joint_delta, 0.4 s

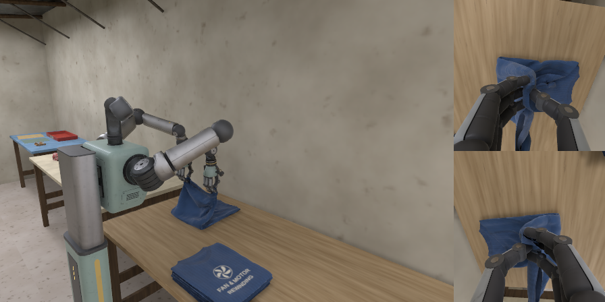R joints 121 25 -117 106 -69 18 -12, 531 -119 213, 8 -1 -100, -100 -1 -8, 0, tips 0 -2 142, 23 1 143, 0 15 148, -23 -1 143. L joints 120 26 -116 106 -71 18 -13, 532 124 213, 8 0 -100, 100 0 8, 4, tips 0 8 142, 23 -9 144, 0 -14 146, -23 -9 144. Torso joints 722. Base. Camera -470 -1201 804, 69 68 -24, 70 -71 1

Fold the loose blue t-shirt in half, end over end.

R499500500499500499499500t500512494i500499499m500485495r500500500 L499500500499500500499496t500489494i500504498m500509497r500504498 B505500500
